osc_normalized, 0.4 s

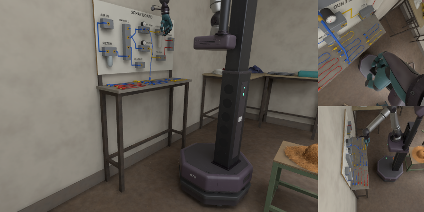R 419 175 1156, -24 47 -85, 27 -81 -52, 12, tips 17 27 107, 17 66 108, 6 43 74, -10 40 66, -21 39 59. Base. Camera -670 1207 996, 71 -66 -25, -67 -74 2

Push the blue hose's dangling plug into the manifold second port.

[-0.182, 0.081, -0.324, -0.279, 0.043, 0.350, 0.74, 0.000, 0.000, 0.000, 0.000, 0.000, 0.000, 0.000, 0.000, 0.000, 0.000, 0.000, 0.000, 0.000, 0.000, 0.000, 0.000, 0.000, 0.000]
